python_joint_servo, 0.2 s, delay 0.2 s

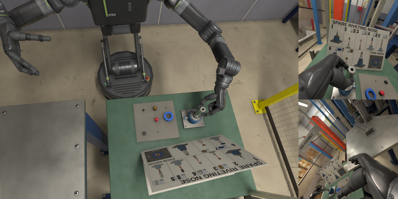R joints 39 71 14 122 -88 66 -85, 431 -284 386, 35 90 -24, 91 -39 -13, 96, tips 15 -12 123, 21 106 124, 4 106 125, -13 107 122, -28 104 102. L joints 55 49 -27 82 75 -57 44, 638 303 139, 22 -71 -67, -96 -28 -1, 13, tips 15 -26 124, 15 -63 126, 7 -45 63, -10 -42 56, -22 -42 51. Torso joints 246. Base. Camera 825 -33 911, -33 13 -93, 17 98 7
right.servo_j([0.676, 1.231, 0.244, 2.121, -1.542, 1.158, -1.481])
right.gripper.move(0.096)
right.move_thumb(0.015, -0.012, 0.123)
right.move_index(0.021, 0.106, 0.124)
right.move_middle(0.004, 0.106, 0.125)
right.move_ring(-0.013, 0.107, 0.122)
right.move_little(-0.028, 0.104, 0.102)
left.servo_j([0.960, 0.862, -0.478, 1.439, 1.303, -1.002, 0.764])
left.gripper.move(0.013)
left.move_thumb(0.015, -0.026, 0.124)
left.move_index(0.015, -0.063, 0.126)
left.move_middle(0.007, -0.045, 0.063)
left.move_ring(-0.010, -0.042, 0.056)
left.move_little(-0.022, -0.042, 0.051)
torso.move(0.246)
base.move(0.000, 0.000, 0.000)

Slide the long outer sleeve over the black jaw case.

left.servo_j([0.965, 0.864, -0.478, 1.442, 1.303, -1.009, 0.768])
left.gripper.move(0.014)
left.move_thumb(0.015, -0.025, 0.124)
left.move_index(0.015, -0.064, 0.126)
left.move_ring(-0.010, -0.041, 0.056)
left.move_little(-0.021, -0.041, 0.051)
